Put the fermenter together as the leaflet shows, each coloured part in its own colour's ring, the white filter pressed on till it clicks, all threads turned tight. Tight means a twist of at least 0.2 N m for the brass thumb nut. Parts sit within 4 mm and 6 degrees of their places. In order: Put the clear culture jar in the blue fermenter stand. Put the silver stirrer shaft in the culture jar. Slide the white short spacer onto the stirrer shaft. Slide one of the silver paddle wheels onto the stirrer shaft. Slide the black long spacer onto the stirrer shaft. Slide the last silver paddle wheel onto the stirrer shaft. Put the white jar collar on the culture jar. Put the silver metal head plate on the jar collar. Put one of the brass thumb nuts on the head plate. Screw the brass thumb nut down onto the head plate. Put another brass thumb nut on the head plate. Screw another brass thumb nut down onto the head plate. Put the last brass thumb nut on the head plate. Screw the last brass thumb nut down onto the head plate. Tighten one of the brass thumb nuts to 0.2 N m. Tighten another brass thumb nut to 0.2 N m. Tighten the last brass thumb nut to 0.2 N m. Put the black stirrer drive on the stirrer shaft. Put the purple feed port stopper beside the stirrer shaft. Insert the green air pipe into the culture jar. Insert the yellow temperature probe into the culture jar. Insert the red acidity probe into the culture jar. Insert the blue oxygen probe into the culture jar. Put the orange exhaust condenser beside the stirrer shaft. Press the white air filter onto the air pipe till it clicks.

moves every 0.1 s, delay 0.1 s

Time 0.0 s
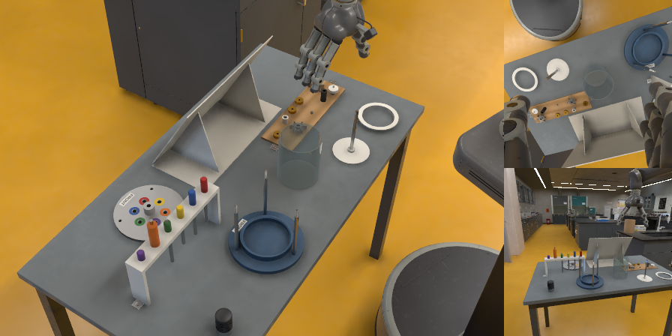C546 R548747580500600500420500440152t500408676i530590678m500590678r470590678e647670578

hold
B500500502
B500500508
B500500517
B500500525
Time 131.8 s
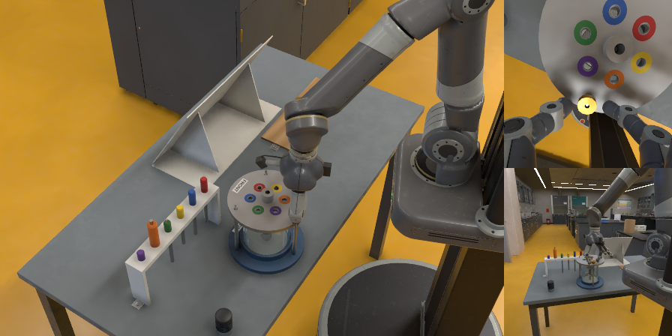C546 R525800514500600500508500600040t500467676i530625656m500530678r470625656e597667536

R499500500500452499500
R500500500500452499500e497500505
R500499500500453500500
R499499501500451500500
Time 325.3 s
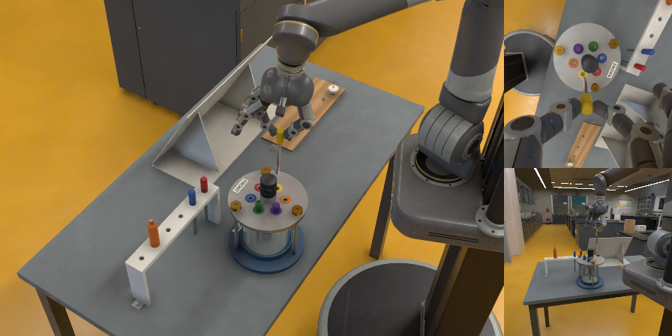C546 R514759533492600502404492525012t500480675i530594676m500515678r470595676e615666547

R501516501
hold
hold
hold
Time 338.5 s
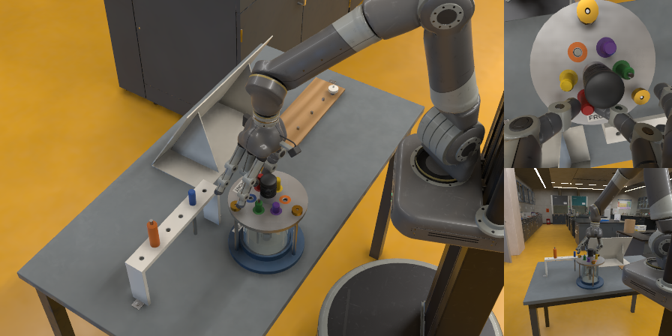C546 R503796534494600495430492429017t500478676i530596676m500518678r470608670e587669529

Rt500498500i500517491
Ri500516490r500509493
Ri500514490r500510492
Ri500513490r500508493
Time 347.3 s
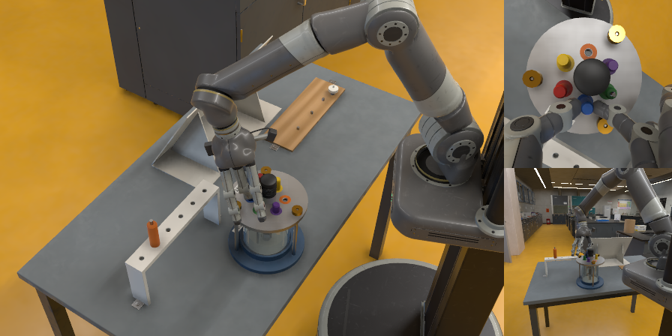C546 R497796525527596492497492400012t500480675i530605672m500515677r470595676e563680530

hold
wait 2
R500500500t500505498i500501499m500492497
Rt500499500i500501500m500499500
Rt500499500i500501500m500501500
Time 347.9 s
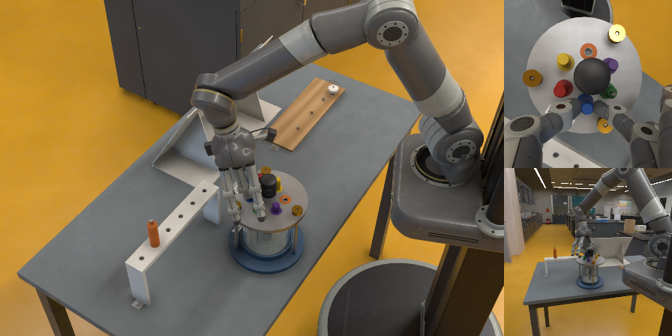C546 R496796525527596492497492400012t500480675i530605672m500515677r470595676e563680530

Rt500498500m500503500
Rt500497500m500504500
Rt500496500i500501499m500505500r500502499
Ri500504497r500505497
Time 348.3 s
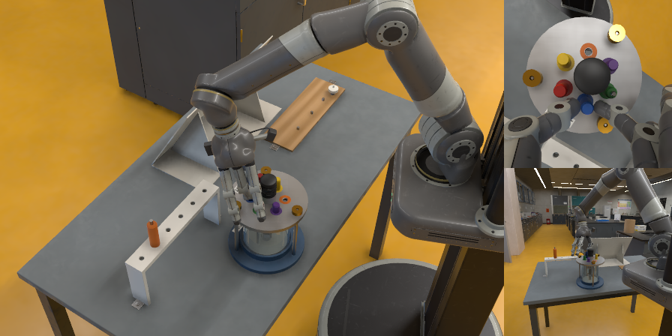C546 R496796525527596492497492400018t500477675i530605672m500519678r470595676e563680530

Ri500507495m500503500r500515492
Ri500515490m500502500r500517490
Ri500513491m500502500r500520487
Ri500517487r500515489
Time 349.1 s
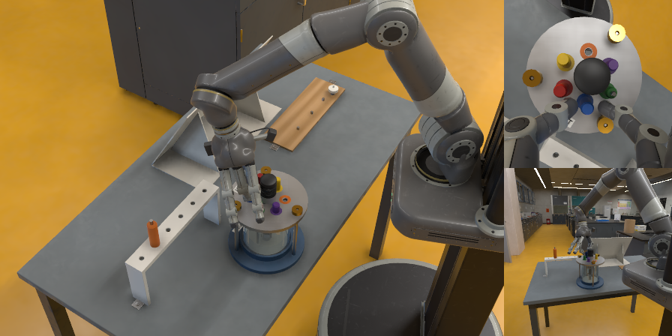C546 R496796525527596492497492400026t500474676i530622660m500524678r470623658e563680530

R498493499t500495500i500503497m500505500r500501499
R494480497500501501500
R483474491500501503500i500504496
R467477483500501505500m500501500
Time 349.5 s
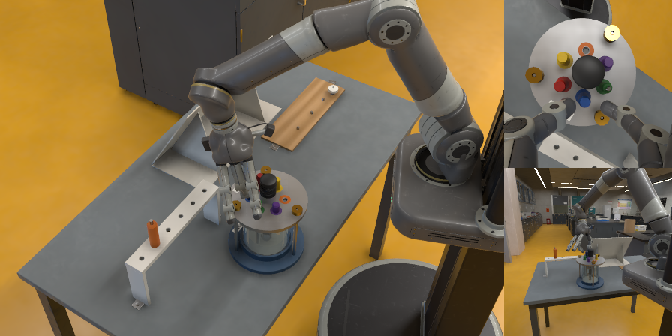C546 R494790524526596491496492400034t500470676i530622660m500528678r470625657e564679530

R453487476501502506500
R446496472501503507500i500503497
R444501471500503508500
R443502471500503509500
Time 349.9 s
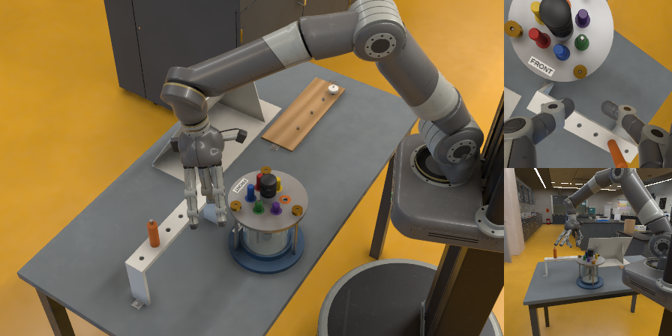C546 R473785513517598492494493400036t500469676i530621660m500529678r470625657e557684526

R445503472500503510500
R448503473500503509500i500503497
R455502476500502508500
R463502481500502507500
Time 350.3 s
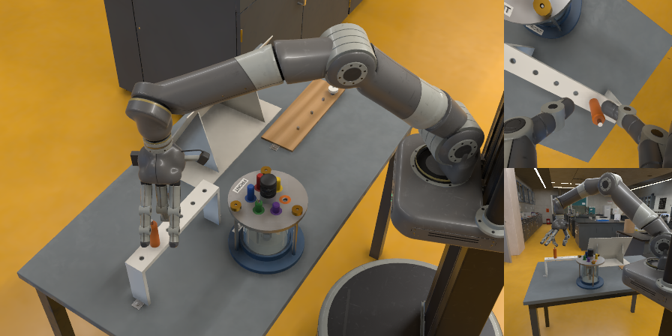C546 R449786501505600492491493401036t500469676i530620661m500529678r470625657e543696521

R476501488500501505500i500503497
R490500496
Ri500503497e502498497
Ri500503497
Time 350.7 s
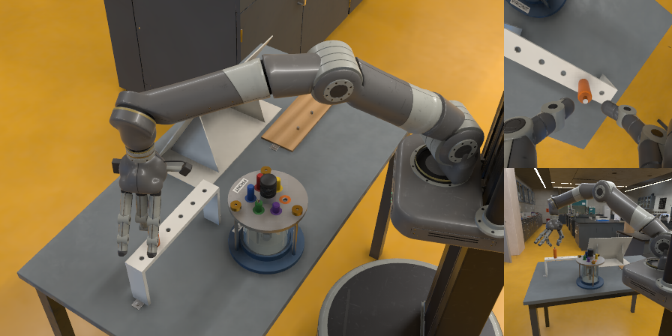C546 R441787496500600492490493401036t500469676i530619662m500529678r470625657e537704518

Ri500503497
Ri500503497
hold
R500501500
R499507501
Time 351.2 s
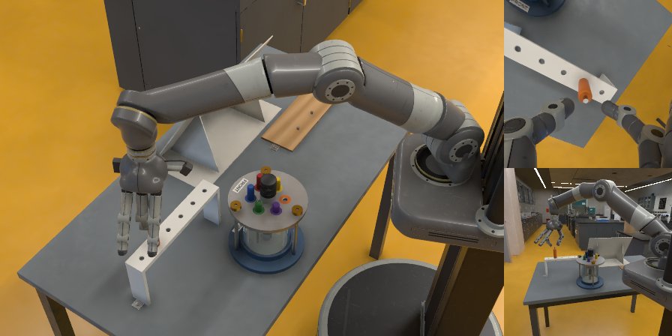C546 R441786496499600492490492401036t500469676i530616664m500529678r470625657e538703517

R499514502
R499518501
R500517500
R500515500i500506495
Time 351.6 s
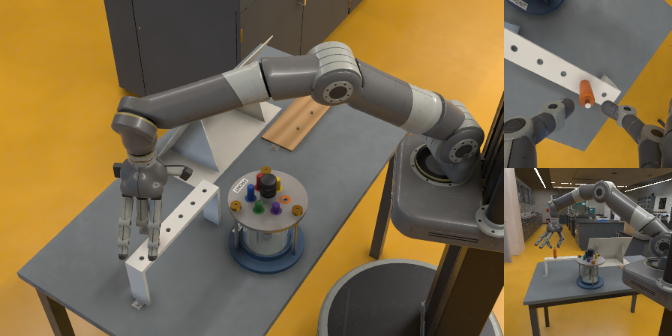C546 R441792497500600492490492401036t500469676i530616665m500529678r470625657e537705517

R500511500
R500506500
Ri500505496
Ri500505496
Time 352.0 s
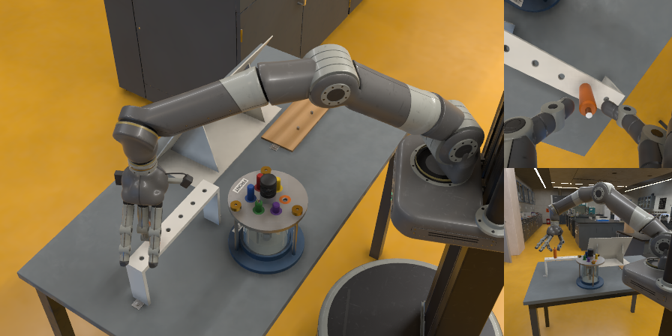C546 R440797497500600492490492401036t500469676i530618663m500529678r470625657e536706517

Ri500505496
Rt500504500i500504496m500496500
Rm500495500
Rt500504500i500502498m500495500
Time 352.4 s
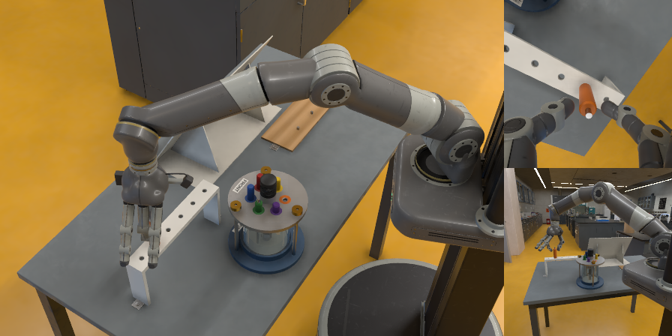C546 R441797497499600492490492401034t500470676i530623659m500528678r470625657e536706517

Rt500504500m500495500
Rt500504500m500495500
Rt500504500m500495500
Rt500504500m500495500
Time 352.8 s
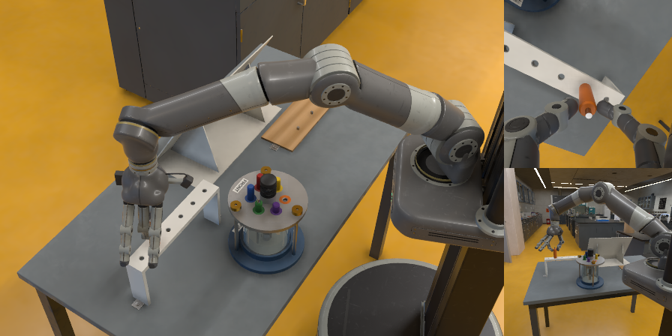C546 R441797497499600492490492401023t500475675i530621660m500521678r470625657e536706517

Rt500501500m500497499
Rt500505498i500501499m500491496r500495504
Rt500509496i500496503m500484493r500493506
R500498500t500511496i500493506m500483493r500492506
R500490500i500493506r500492506
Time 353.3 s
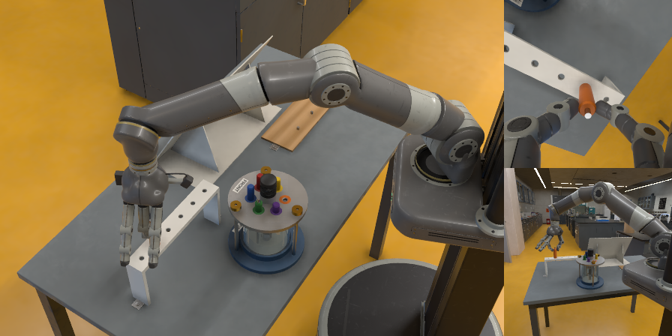C546 R441797497499600492490492401019t500477675i530619662m500519677r470621660e536706517

R500479500i500495504r500492506
R501468501i500495503m500484494r500492505
R504459501i500497502r500492505
R512451504i500497502r500492505
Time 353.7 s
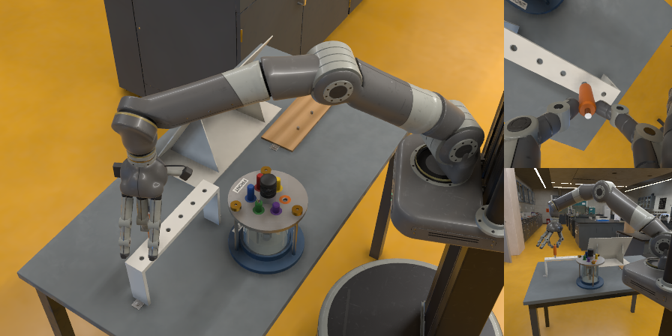C546 R441788497499600492490492401018t500477675i530610669m500518677r470611667e537704518

R523448508i500495503r500492505
R536452512500500500500i500497502r500492504
R545460515i500498501r500492504
R551467518i500498501r500493503
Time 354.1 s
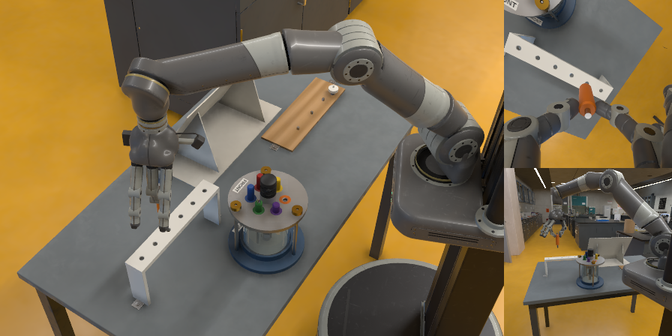C546 R450767500498600492490492401018t500477675i530605672m500518677r470601673e549691521

R554473519e552466510
R556478520
R558481520i500498501
R558485521
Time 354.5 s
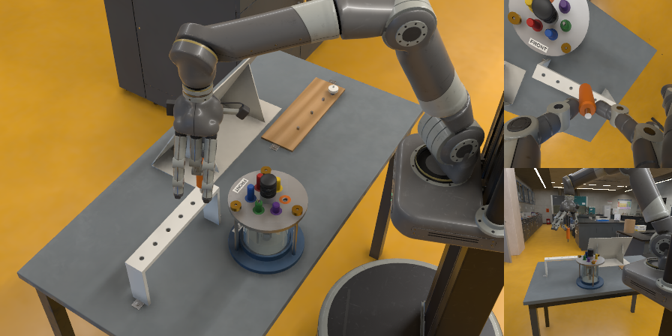C546 R473755508498600492490491401018t500477675i530603673m500518677r470595676e572675526

R559488521
R560494521t500511496i500498501
R559501521
R553517519
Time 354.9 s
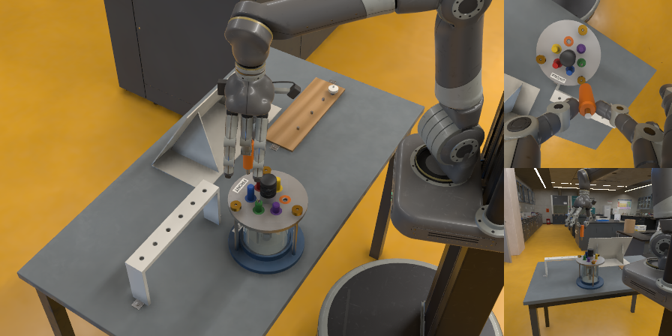C546 R499749517498600492490491401018t500477675i530602674m500518677r470595676e598667535

R544533516i500498501
R527545509
R511549504
R502544501
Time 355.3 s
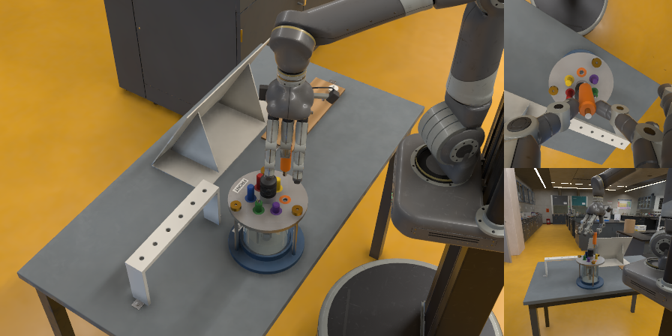C546 R518762524498600492490492401018t500477675i530600675m500518677r470595676e613666540

R500533500
R501516501
R501504501
hold
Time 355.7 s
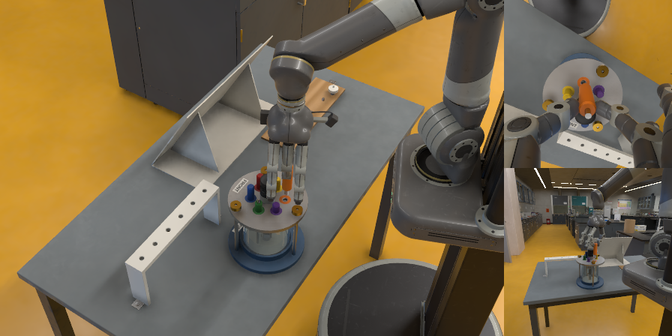C546 R518777524499600492490492401018t500477675i530599675m500518677r470595676e608666538

hold
R499505500
R499511501
R500513501
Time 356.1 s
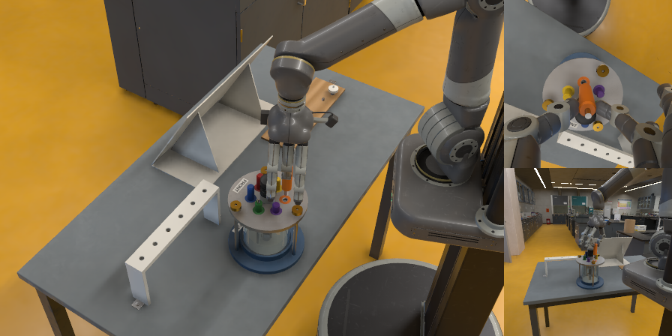C546 R518778524499600492490492401018t500477675i530599675m500518677r470595676e607666538

R500513500
R500513500
R500514499
R500513500
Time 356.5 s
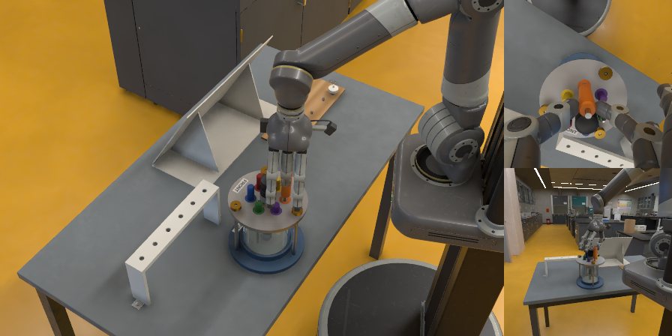C546 R518784524499600492490492401018t500477675i530599675m500518677r470595676e604666537

R500510500
R500505500
hold
hold
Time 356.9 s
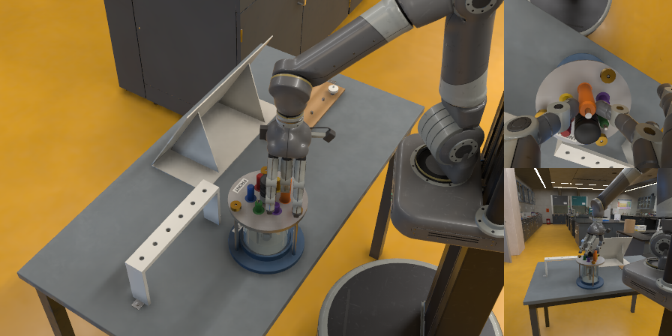C546 R518788524499600492490492401018t500477675i530599675m500519677r470595676e602666536

Rt500508497i500499500m500488496
Rt500503499m500496499
Rt500499500i500501500m500501500
Rt500498500i500501500m500502500
Rt500497500m500503500
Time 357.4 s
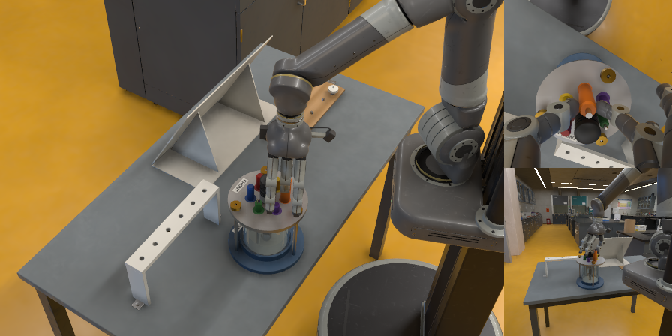C546 R518788524499600492490492401021t500476675i530600675m500520678r470595676e602666536

Rt500496500m500503500
Rt500496500i500501499m500504500r500502499
Rt500498500i500510494m500504500r500512494
Ri500515491r500520489
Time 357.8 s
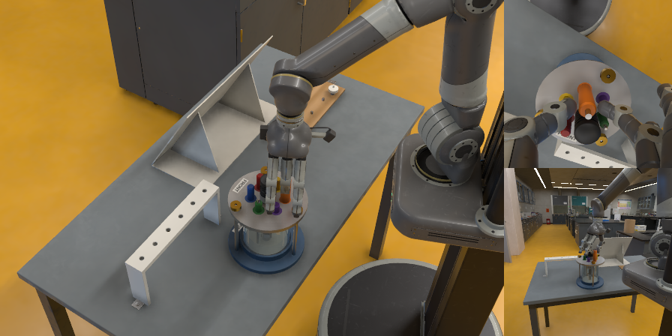C546 R518788524499600492490492401029t500472675i530600674m500524678r470596675e602666536

Rt500499500i500516490r500517490
Ri500511491m500501500r500514491
Ri500506495r500511492
Ri500505496r500509493
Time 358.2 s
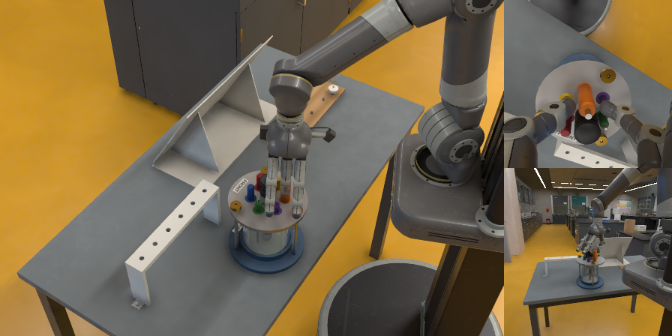C546 R518788524499600492490492401032t500471675i530616665m500526678r470618663e602666536

Ri500505496
Ri500505496
R500498500t500495500i500505495m500505500r500501499
R500486501t500494500i500505496m500506500
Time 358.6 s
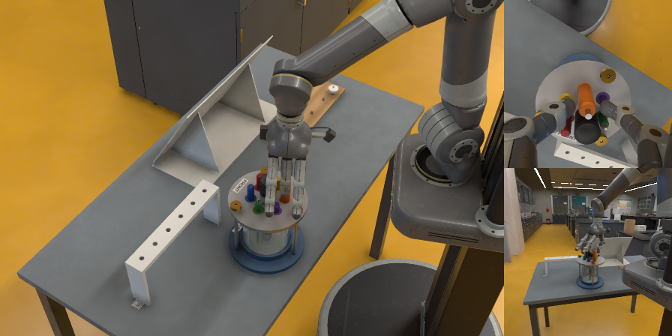C546 R518788524499600492490492401032t500471675i530621661m500527678r470624658e602666536

R500472505500501500500
R502465519500505500500m500503500
R502468535500509500500i500504496
R503483550500513499500i500503497
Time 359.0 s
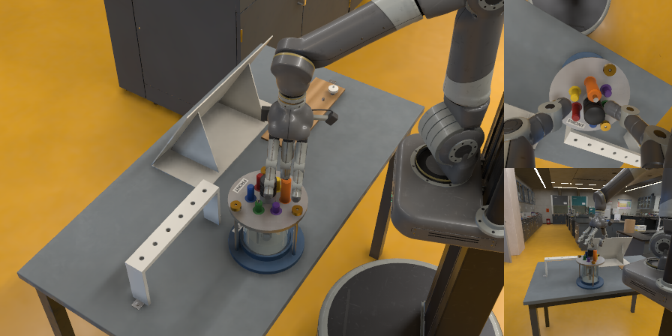C546 R519776530498600492485492401044t500465675i530622659m500533678r470624657e608666538

R505501560501515499500i500503497
R507514562501516499500i500504496
R508520560501516500500
R509524559501515500500
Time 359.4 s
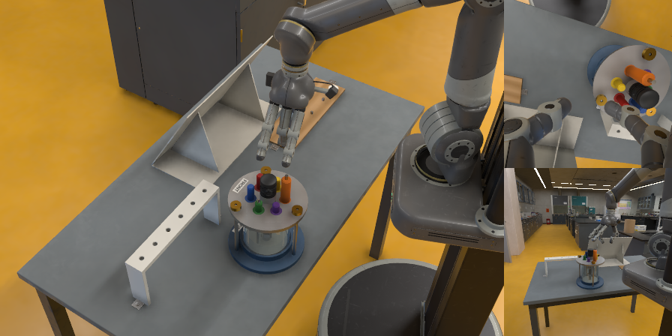C546 R521777555497600492463492408044t500465675i530622659m500533678r470624657e610666540

R510526558501515500500
R511527557501515500500
R513526557501515500500
R514526557501515500500
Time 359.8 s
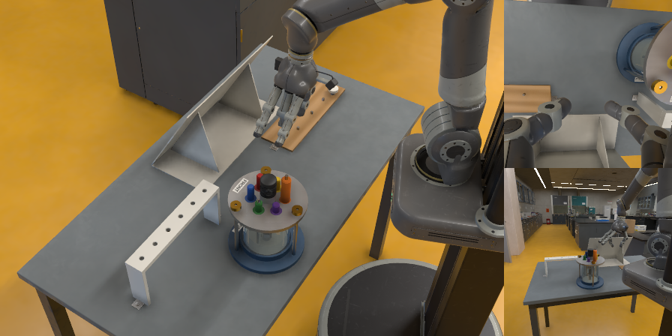C546 R525788581496600493443492418044t500465675i530622659m500533678r470624657e601666542

R515526557501514500500
R516527557501514500500e462510513
R517527556501515500500
R518526555502515500500
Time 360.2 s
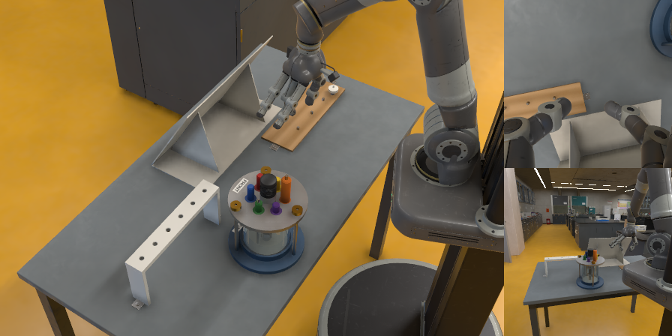C546 R532800606495600494426492433044t500465675i530622659m500533678r470624657e586670547

R520526555502515500500
R521526555501515500500
R521526555501515500500
R523527554501515500500
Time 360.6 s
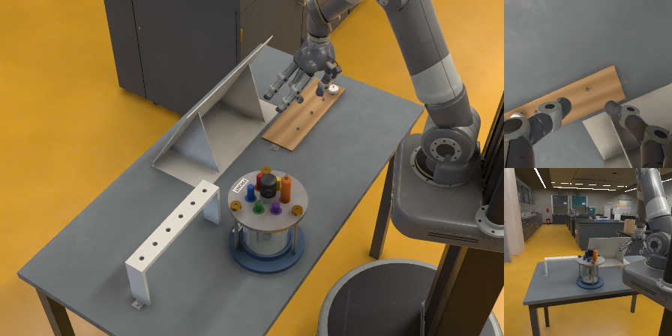C546 R540811630494600496413493452044t500465675i530622659m500533678r470624657e572677559

R524527553501515500500
R525526553501515500500e484528539
R526526553502515500500e487530539
R526525550502514500500
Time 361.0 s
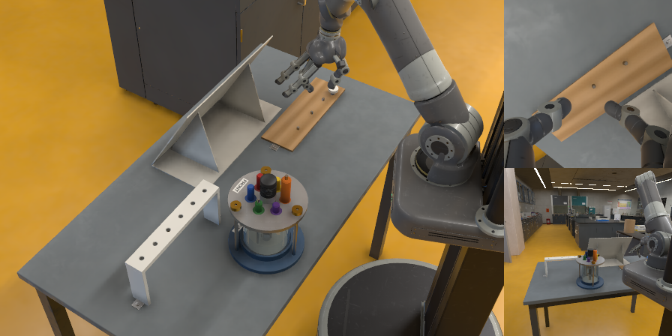C546 R551822654494600497404494473044t500465675i530622659m500533678r470624657e563689577

R525523545501513500500
R521519537501510500500
R516514527501508500500
R508508514
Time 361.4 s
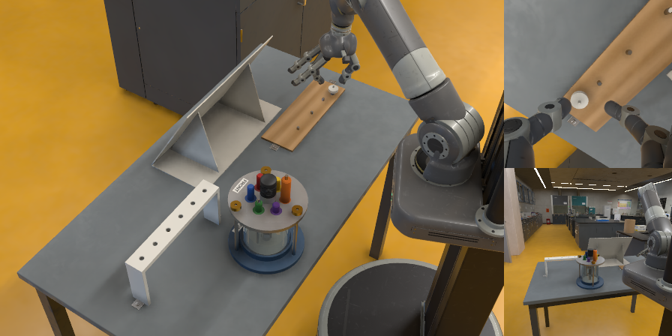C546 R561831672494600498401494491044t500465675i530622659m500533678r470624657e562701593

hold
R500500500
hold
R500502500
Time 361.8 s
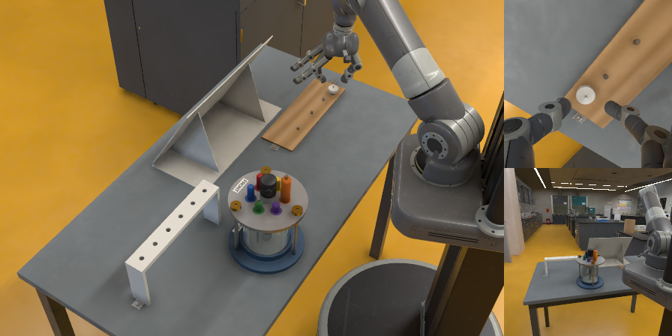C546 R562833674494600499400494493044t500465675i530622659m500533678r470624657e562704596

R500508499
R501514499
R501515500
R500514500
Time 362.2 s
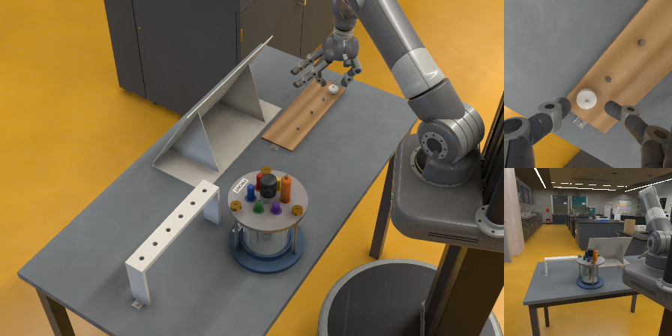C546 R563837674494600499400494493044t500465675i530622659m500533678r470624657e562705597

R500512500e496507503
R500509500e496506502
R500504500
hold
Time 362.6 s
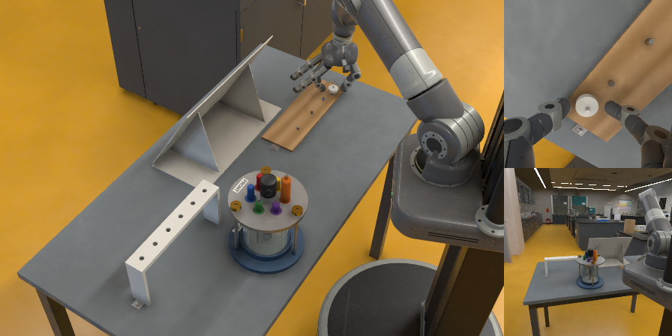C546 R562842674494600499400494493044t500465675i530622659m500533678r470624657e561708599

hold
hold
Rt500503500i500502498m500496500
Rt500504500m500495500
Rm500495500
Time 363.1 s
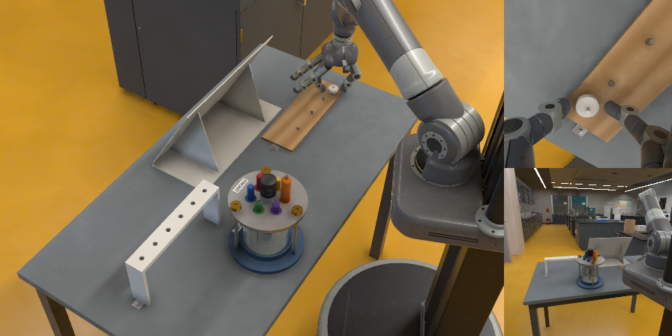C546 R563842674494600499400494493041t500466675i530622660m500531678r470624657e561708599

Rt500504500i500503497m500495500
Rt500504501m500495500
Rm500495500
Rt500504500m500495500
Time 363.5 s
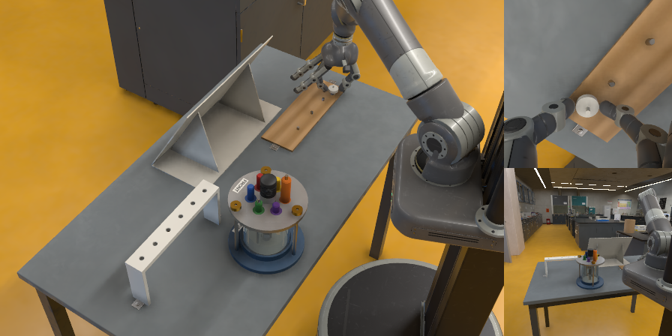C546 R563842674494600499400494493031t500471676i530621661m500525678r470624657e561708599

Rt500505500m500495500
Rt500505499m500493498
Rt500515495i500501499m500477491r500495504
Rt500524490i500497502m500463482r500493506
